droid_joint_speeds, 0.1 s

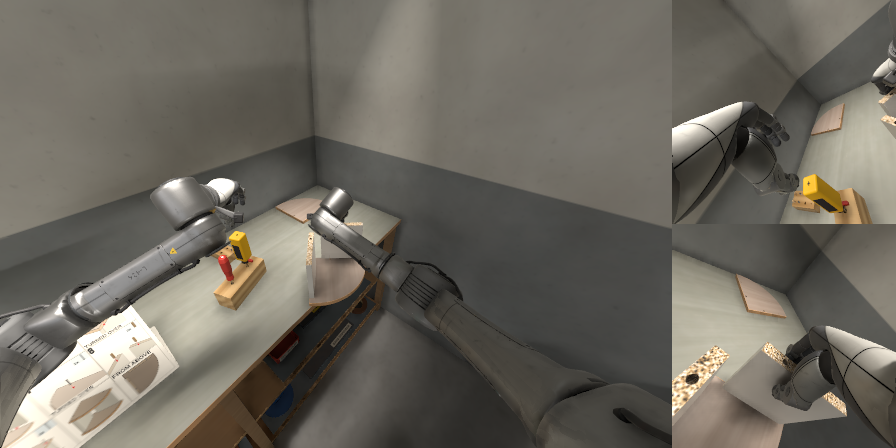R joints 59 7 -40 57 12 -72 46, 831 -33 163, 4 -8 -100, 100 0 4, 12, tips 16 34 134, 26 62 135, 7 62 136, -11 63 131. L joints 42 50 -35 124 17 -83 51, 690 253 358, 42 12 -90, -91 9 -41, 53, tips 13 -16 134, 25 -85 135, 6 -86 135, -11 -86 131. Torso joints 826. Base. Head -3 37. Camera 143 -2 719, 80 -4 -60, -4 -100 0

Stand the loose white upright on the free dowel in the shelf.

[-0.01, -0.02, -0.02, -0.08, -0.01, 0.07, 0.01, 1.00, 0.001, 0.013, -0.011, -0.006, -0.015, -0.010, 0.005, -0.014, -0.002, 0.000, 0.000, 0.000, 0.00, 0.00, 0.00, -0.02, 0.00, 0.01, 0.00, 0.48, 0.000, 0.000, 0.000, 0.000, 0.000, 0.000, 0.000, 0.000, 0.000, 0.000, 0.000, 0.000, 0.000, 0.000, 0.000, 0.00, 0.00, 0.00]
